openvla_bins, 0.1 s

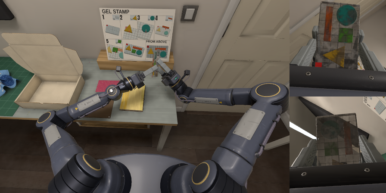R 62 -162 646, -70 -69 -17, -16 -7 98, 75. L 41 -135 644, 84 -53 9, 15 8 -99, 78. Base. Camera 682, 0 -58 -81

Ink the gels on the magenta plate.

128 128 128 128 128 128 152 128 128 128 128 128 128 219 128 128 128
